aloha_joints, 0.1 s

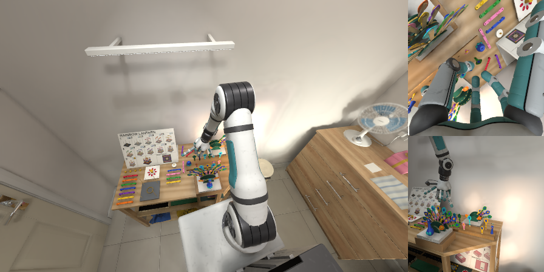R joints 7 39 112 40 29 -33, 573 17 234, 13 29 -95, 98 -17 8, 22, tips 0 -19 147, 113 -37 129, 11 15 147, -12 15 147, -108 -35 133. Torso joints 872. Base. Camera 18 161 1037, 64 -22 -74, -32 -95 0
[0.120, 0.682, 1.957, 0.695, 0.503, -0.573, 0.14, 0.000, -0.019, 0.147, 0.113, -0.037, 0.129, 0.011, 0.015, 0.147, -0.012, 0.015, 0.147, -0.108, -0.035, 0.133, 0.872, 0.000, 0.000, 0.000]

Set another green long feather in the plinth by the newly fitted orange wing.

[0.120, 0.672, 1.960, 0.686, 0.509, -0.563, 0.14, 0.000, -0.018, 0.147, 0.113, -0.037, 0.130, 0.011, 0.015, 0.147, -0.011, 0.015, 0.147, -0.113, -0.036, 0.129, 0.851, 0.000, 0.000, 0.000]
